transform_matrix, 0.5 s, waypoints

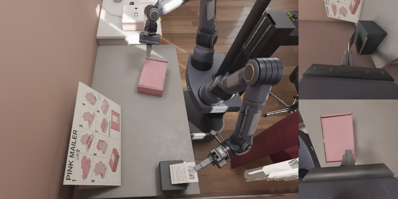R 452 -34 162, 9 33 -94, 97 -24 0, 0. L 273 597 135, 89 43 -16, -17 0 -98, 0. Base. Camera 484 699 878, -3 -51 -86, -100 4 1
right matrix: 0.224 0.971 0.085 0.452 0.912 -0.240 0.332 -0.034 0.343 0.003 -0.939 0.162; gripper: 0.000
left matrix: 0.424 -0.173 0.889 0.273 -0.903 0.001 0.430 0.597 -0.075 -0.985 -0.156 0.135; gripper: 0.000
base: 0.000 0.000 0.000

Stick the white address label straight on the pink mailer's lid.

right matrix: 0.223 0.971 0.082 0.452 0.911 -0.238 0.336 -0.034 0.346 0.000 -0.938 0.161
left matrix: 0.422 -0.169 0.891 0.273 -0.904 -0.010 0.427 0.598 -0.064 -0.986 -0.157 0.142
